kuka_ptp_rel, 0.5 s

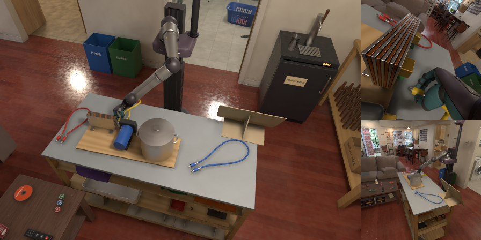R joints -19 105 -55 71 55 30 77, 551 -228 24, 13 4 -99, -20 -98 -7, 14, tips 15 32 124, 24 60 125, 6 61 125, -10 40 60, -21 40 54. Torso joints 920. Base. Camera 1577 425 1325, -65 -13 -75, -24 97 4

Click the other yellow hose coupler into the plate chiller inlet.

PTP_REL {A1 -0.45, A2 -2.64, A3 0.68, A4 2.95, A5 0.07, A6 -1.23, A7 -2.40}
GRIP(0.1)
SET_ring({ring_x -0.9, ring_y 1.6, ring_z -1.8})
SET_little({little_x -0.6, little_y 1.6, little_z -3.0})
